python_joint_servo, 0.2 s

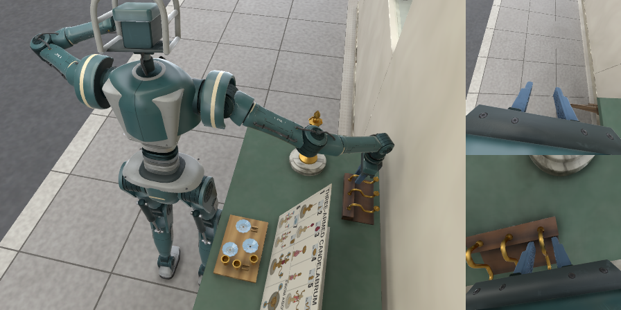R joints -15 68 16 36 -97 82 -150, 173 -737 57, 0 17 -98, 100 1 0, 34. L joints 87 65 -71 133 -110 84 59, 441 218 367, 58 -9 -81, -15 -99 0, 43. Torso joints 489. Base. Camera -826 -481 1254, 63 16 -76, 23 -97 -2
right.servo_j([-0.266, 1.194, 0.279, 0.620, -1.691, 1.425, -2.618])
right.gripper.move(0.034)
left.servo_j([1.522, 1.133, -1.231, 2.325, -1.925, 1.472, 1.026])
left.gripper.move(0.043)
torso.move(0.489)
base.move(0.000, 0.000, 0.000)

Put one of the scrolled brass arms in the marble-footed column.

right.servo_j([-0.263, 1.194, 0.277, 0.618, -1.691, 1.425, -2.618])
right.gripper.move(0.000)
